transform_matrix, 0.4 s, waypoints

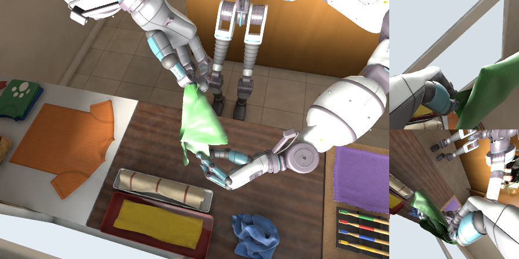R 833 20 1431, 64 57 -51, -75 32 -58, 0, tips 22 50 153, 31 65 155, 6 59 153. L 878 42 1174, -24 -96 -13, -97 24 -2, 0, tips 23 -49 154, 32 -64 155, 6 -57 153. Base. Camera 1101 118 1812, -42 -17 -89, -26 96 -7
right matrix: 0.169 -0.746 0.644 0.833 -0.751 0.325 0.575 0.020 -0.638 -0.581 -0.506 1.431; gripper: 0.000; thumb: 0.022 0.050 0.153; index: 0.031 0.065 0.155; middle: 0.006 0.059 0.153
left matrix: -0.048 -0.970 -0.240 0.878 -0.119 0.244 -0.962 0.042 0.992 -0.018 -0.127 1.174; gripper: 0.000; thumb: 0.023 -0.049 0.154; index: 0.032 -0.064 0.155; middle: 0.006 -0.057 0.153
base: 0.000 0.000 0.000

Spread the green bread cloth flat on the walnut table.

right matrix: -0.013 -0.731 0.682 0.832 -0.699 0.494 0.517 0.018 -0.715 -0.470 -0.518 1.428; thumb: 0.025 0.078 0.141; index: 0.029 0.045 0.146; middle: 0.007 0.050 0.149
left matrix: -0.143 -0.988 -0.059 0.874 -0.200 0.088 -0.976 0.085 0.969 -0.127 -0.210 1.184; thumb: 0.025 -0.080 0.140; index: 0.028 -0.042 0.145; middle: 0.007 -0.051 0.149
